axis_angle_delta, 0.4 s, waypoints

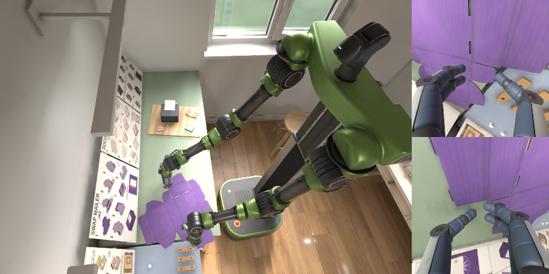R 651 -65 29, 14 39 -91, -33 88 33, 13, tips 0 -16 145, 12 14 147, -12 14 147. L 560 234 37, 24 -28 -93, -26 90 -34, 52, tips 0 35 146, 12 -34 146, -12 -34 146. Base. Camera 590 455 1387, -15 -51 -85, -98 18 6

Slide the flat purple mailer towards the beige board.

right position: -1.7 -1.1 -0.8; rotation: 0.05 -0.11 -0.99 1.4; gripper: 1.3; thumb: 0.0 0.0 0.1; index: 0.0 0.0 0.0; middle: 0.0 0.0 0.0
left position: -0.5 -1.6 -0.8; rotation: 0.25 -0.28 -0.93 1.1; gripper: 5.3; thumb: 0.0 0.0 -0.1; index: 0.0 0.0 0.0; middle: 0.0 0.0 0.0
base: 0.0 0.0 0.0
